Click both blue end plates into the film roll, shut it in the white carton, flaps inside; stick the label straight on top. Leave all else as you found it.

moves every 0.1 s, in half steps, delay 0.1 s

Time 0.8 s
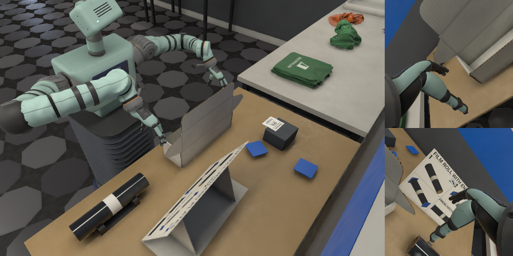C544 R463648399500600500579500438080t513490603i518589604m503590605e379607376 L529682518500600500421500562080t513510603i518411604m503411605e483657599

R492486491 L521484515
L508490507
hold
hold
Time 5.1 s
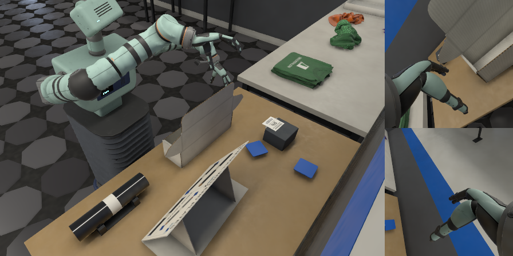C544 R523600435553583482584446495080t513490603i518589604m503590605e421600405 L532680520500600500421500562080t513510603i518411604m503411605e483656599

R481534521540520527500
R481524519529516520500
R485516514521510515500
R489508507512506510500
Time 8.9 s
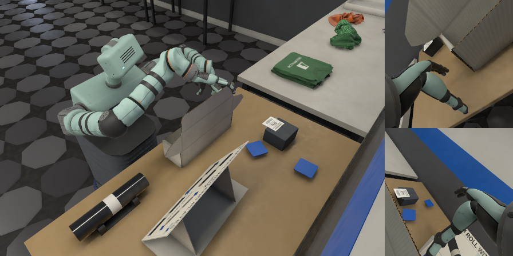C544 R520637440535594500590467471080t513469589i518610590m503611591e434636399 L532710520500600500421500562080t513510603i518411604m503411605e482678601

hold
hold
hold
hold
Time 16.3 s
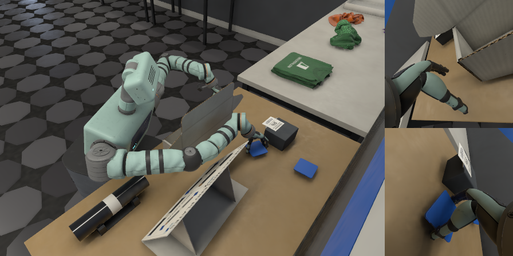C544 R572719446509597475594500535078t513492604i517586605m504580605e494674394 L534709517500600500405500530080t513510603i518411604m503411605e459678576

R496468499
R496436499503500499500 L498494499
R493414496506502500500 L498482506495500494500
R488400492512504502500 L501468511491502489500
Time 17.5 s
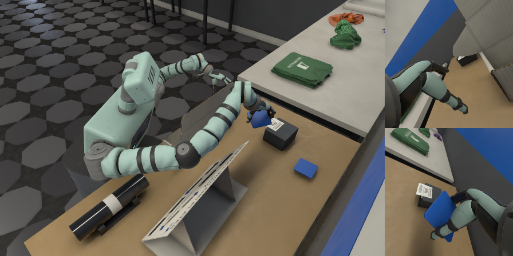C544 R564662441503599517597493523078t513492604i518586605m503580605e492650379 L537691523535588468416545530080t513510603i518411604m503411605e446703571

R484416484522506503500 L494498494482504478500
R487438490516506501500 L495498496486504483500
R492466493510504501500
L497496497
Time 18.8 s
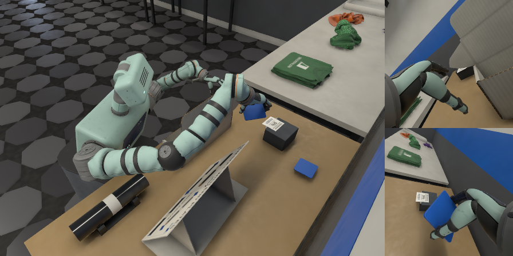C544 R550649429504596529599493512078t513493604i518586605m503580605e471644371 L530691513542579455424558531080t513510603i518411604m503411605e438713562

B452483458
B447481454
B442480450
B439479447
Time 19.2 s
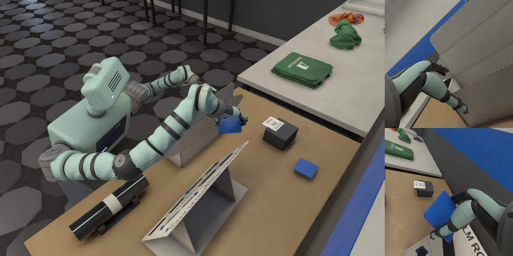C544 R523649409508596528600493498078t513493604i518586605m503580605e434645362 L514691496536579450429558541080t513510603i518411604m503411605e429713556

B437478446
B436478445
B435478444
B437478446
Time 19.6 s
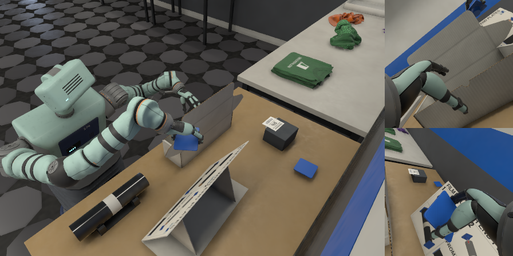C544 R484649390512596527598493481078t513493604i518586605m503580605e388645359 L490691477527579445437558552080t513510603i518411604m503411605e416713551

B440479448
B443480450
B447481454
B452483459
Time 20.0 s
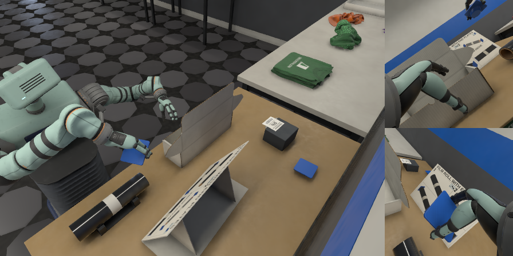C544 R445649379517596524594492466078t513493604i518586605m503580605e347645363 L464691464518579441447558562080t513510603i518411604m503411605e405714548

Rt499511503i499493502 B458485464
B465487470
B473490477
B481493483
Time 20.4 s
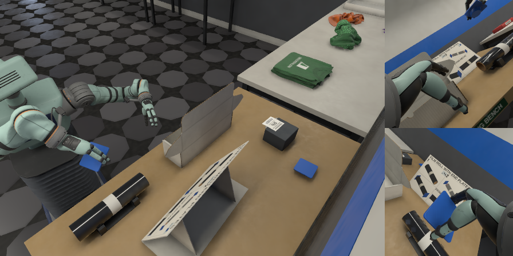C544 R418649375519596522590492456079t513491604i517586605m503580605e322645369 L446691457512579440453558567080t513510603i518411604m503411605e397713547

B489496490
hold
hold
hold
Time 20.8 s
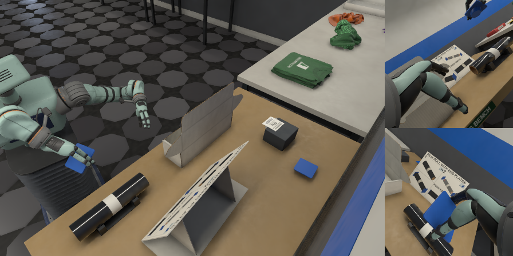C544 R412649375520596522589492454079t513491604i517586605m503580605e318645370 L443691456510579440455558568080t513510603i518411604m503411605e396713547

hold
hold
hold
hold
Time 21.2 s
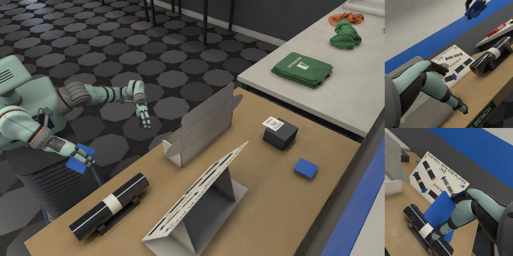C544 R412649375520596522589492454079t513491604i517586605m503580605e317645370 L443691456510579440455558568080t513510603i518411604m503411605e395713547

hold
hold
hold
R494522506502506492500 L499500477
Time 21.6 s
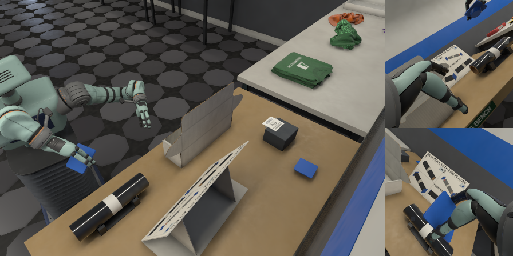C544 R412649374519596522589493454079t513491604i517586605m503580605e318645370 L443691456510579440455558568080t513510603i518411604m503411605e395713547

R495550511505512483500 L503506449502500501500
R493570508507514477500 L506510428504498501500
R491578510510516474500 L505510416504498501500e562496450
R484574505515516473500 L501508408505496504500e570490438
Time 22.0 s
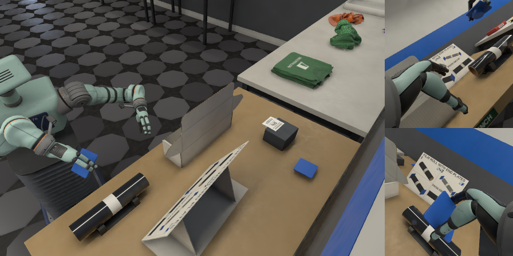C544 R412661376535591523582483446079t513491604i517586605m503580605e310658360 L444694443509580441454556569080t513510603i518411604m503411605e406712539

R476562495519514472500 L497506403509494505500e575474433
R469548480522510476500 L489500400513494506500e578458424
R462538467524508478500 L482498398516492509500e579446414
R459526458527506479500 L477496399518490510500e576436404
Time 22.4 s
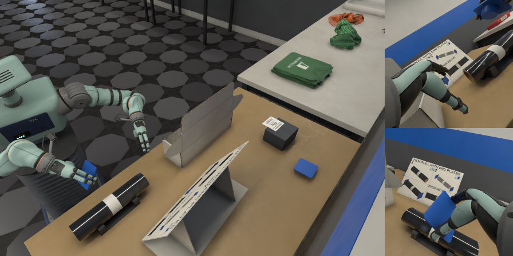C544 R408674374554578531572476435079t513491604i517586605m503580605e299674352 L443696421507585448449547572080t513510603i518411604m503411605e423703523

R457518449529504480500t501513503i500495502m500496501 L475492400518490510500e567438391
R458512445529500482500 L474490402519490512500e553450376
R459508443530498484500 L470490403521488513500e537464363
R462502440531496487500 L463488405521488513500e520472355
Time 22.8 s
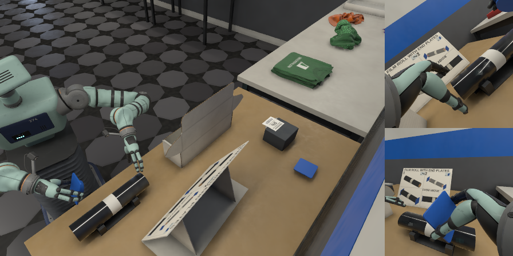C544 R399678363565561545567481428079t513491604i517586605m503580606e285685348 L438696399503593463439531573080t513510603i518411604m503410605e435692497

R465500437530492491500 L456486407523488513500e505476351
R470496436531486495500 L449486409525488514500
R476492436530484497500 L445486414526488512500
R481488448524486497500 L452488433520490510500
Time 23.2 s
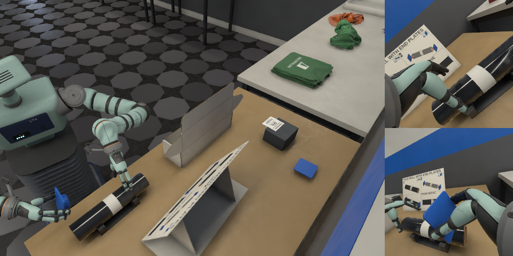C544 R392678349564544563572495431079t513491604i517586605m503580606e279687347 L429694379495598481430510570080t513510603i518411604m503410605e434684466

R486490464518490497500 L464490453514494509500
R492492485509494499500 L480492477
L492494493
L497496501500500500500
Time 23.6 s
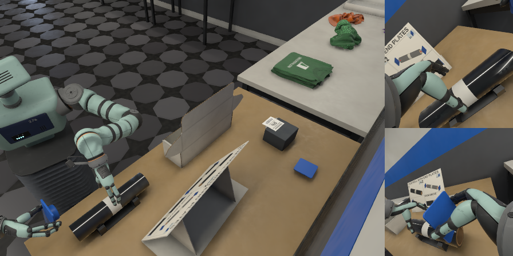C544 R390677342560535572576501435079t513491604i517586605m503580606e280688348 L423693370491599490427500568080t513510603i518411604m503410605e431681456

hold
R499498502
L497500501
L497520501
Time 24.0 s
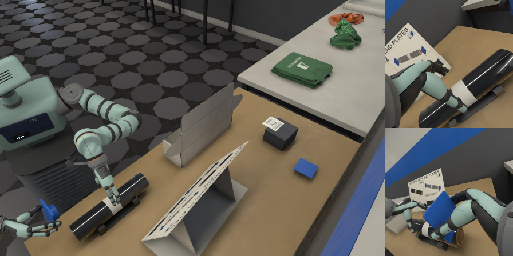C544 R390677342560535572576501435079t513491604i517586605m503580606e280688348 L423694370491599490427500568080t513510603i518411604m503410605e431681456

L498544499
L498554499
L498558499
L497548501
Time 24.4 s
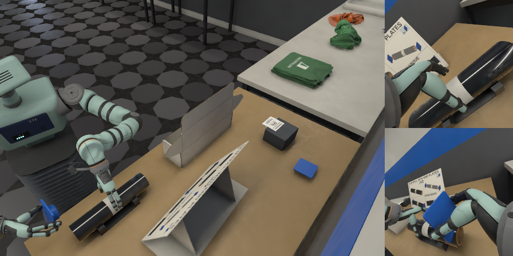C544 R390677342560535571576501435079t513491604i517586605m503580606e280688348 L422704370491599490427500568080t513510603i518411604m503410605e430688458

L497534503
L499516502
L499502502
hold
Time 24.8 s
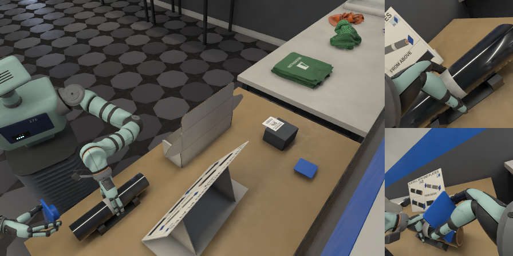C544 R390677342560535571576501435079t513491604i517586605m503580606e280688348 L422711370491599490427500568080t513510603i518411604m503410605e430691459

Lt500498501i500502501m500503500
Lt500495501i500505501m500505500
Lm500505500
Lt500494500i500505500m500505500
Lt500494500i500505500m500505500
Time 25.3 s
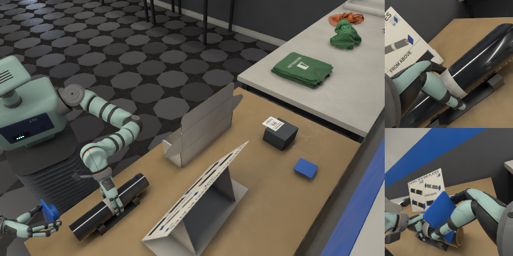C544 R390677342560535571576501435079t513491604i517586605m503580606e280688348 L422711370491599490427500568076t513505604i518417605m503416605e430691459

Lt500495500i500505500m500505500
Lt500494500i500505500m500505500
Rt499513503i500493502 Lt500494500i500505500m500505500
Lt500499500i500505500m500505500
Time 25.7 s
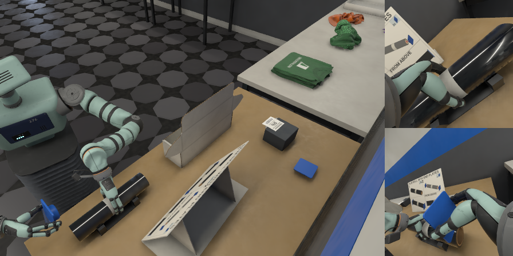C544 R390677342560535571576501435079t513491604i517586605m503580606e280688348 L422711370491599490427500568064t513499604i518422605m504422605e430691459

Li500499500m500505500
Lt500482500i500510501m500505500
Lt502464495i499521499m500510499
Rt501513503i500494502 Lt503451488i499531496m500515498
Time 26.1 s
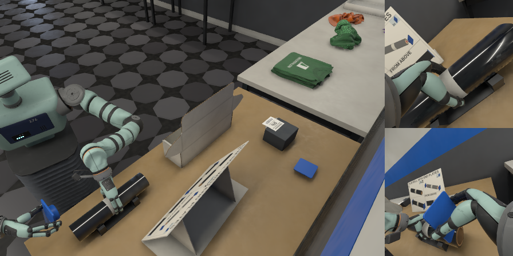C544 R390677342560535571576501435079t512491604i517585606m503580606e280688348 L422711370491599490427500568061t513497604i518424606m504423605e430691459

hold
Lt504454487i500532495m500517497
hold
hold
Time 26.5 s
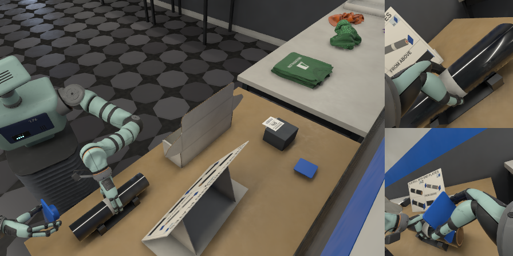C544 R390677342560535571576501435079t512491604i517585606m503580606e280688348 L422711370491599490427500568060t513496605i518424606m503423605e430691459

R497498501501500496500 L497472501
R497498501504502495500 L499446504
R499498504503502497500 L503428516495500503500
R500496506501502496500 L511420533491500508500e514476523
